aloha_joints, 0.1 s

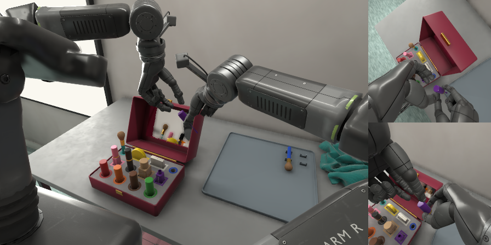R joints 149 47 -114 114 103 -49 69, 502 -84 235, -6 46 -89, 99 13 -1, 7, tips 16 31 124, 16 61 126, 7 44 66, -10 42 59, -22 40 54. L joints 151 9 -108 79 130 -88 148, 497 -43 280, 8 -61 -79, -15 -79 59, 32, tips 15 -23 124, 24 -70 125, 7 -70 126, -10 -40 66, -21 -39 60. Torso joints 143. Base. Camera -7 -254 559, 80 29 -53, 34 -94 0
[2.631, 0.163, -1.886, 1.377, 2.261, -1.538, 2.591, 0.33, 0.015, -0.023, 0.124, 0.024, -0.070, 0.125, 0.007, -0.070, 0.126, -0.010, -0.040, 0.066, -0.021, -0.039, 0.060, 2.607, 0.827, -1.983, 1.984, 1.797, -0.848, 1.207, 0.07, 0.016, 0.031, 0.124, 0.016, 0.061, 0.126, 0.007, 0.044, 0.066, -0.010, 0.042, 0.059, -0.022, 0.040, 0.054, 0.143, 0.000, 0.000, 0.000]

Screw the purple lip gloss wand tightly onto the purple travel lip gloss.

[2.618, 0.156, -1.884, 1.369, 2.262, -1.536, 2.584, 0.33, 0.015, -0.023, 0.124, 0.024, -0.070, 0.125, 0.007, -0.070, 0.126, -0.010, -0.040, 0.066, -0.021, -0.039, 0.059, 2.607, 0.827, -1.983, 1.984, 1.797, -0.848, 1.207, 0.00, 0.016, 0.035, 0.123, 0.016, 0.056, 0.124, 0.007, 0.044, 0.066, -0.010, 0.042, 0.059, -0.021, 0.040, 0.053, 0.143, 0.000, 0.000, 0.000]
